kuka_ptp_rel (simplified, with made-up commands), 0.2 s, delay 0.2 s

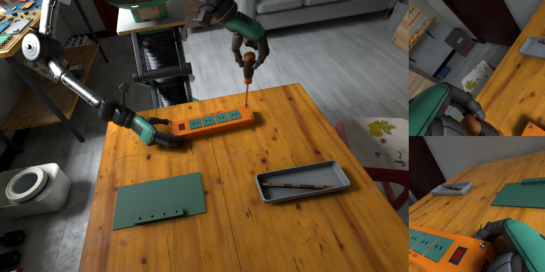R joints 40 35 -66 85 104 -19 3, 475 31 705, -24 80 -55, 96 28 -1, 68, tips 15 7 125, 24 91 125, 6 90 125, -10 43 56, -22 42 51. L joints 119 58 -120 124 65 -102 131, 439 292 895, -5 5 -100, -37 -93 -3, 24, tips 16 -28 124, 23 -65 125, 6 -67 126, -10 -43 56, -21 -38 54. Torso joints 218. Base. Camera 969 127 1237, -64 1 -77, 13 99 -10

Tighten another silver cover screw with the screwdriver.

R: PTP_REL {A1 -0.10, A2 -0.06, A3 0.18, A4 -0.13, A5 0.22, A6 -0.14, A7 -0.30}
R: GRIP(53.7)
L: PTP_REL {A1 0.87, A2 11.65, A3 -0.93, A4 4.22, A5 -6.35, A6 14.02, A7 -24.33}
L: GRIP(8.8)
